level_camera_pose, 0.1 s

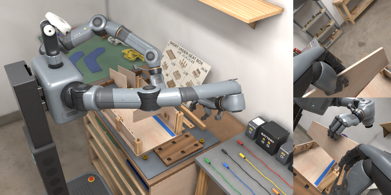R 248 896 1007, -20 95 24, -64 -31 70, 46, tips 17 16 123, 26 78 125, 6 78 125, -13 40 66. L 50 894 1089, -2 100 1, -34 -2 94, 0, tips 17 -37 123, 24 -54 125, 6 -53 124, -13 -50 121. Base. Camera 1196, 0 62 78, 100 -1 0
R562724502480595524436469570046t500500500i500500500m500500500r500500500 L512723522498600501466498594000t500500500i500500500m500500500r500500500 B500500500

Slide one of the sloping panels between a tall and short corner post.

Rm500499500 L516726517499600500460500592000t504471486i498520491m500507497r500504498
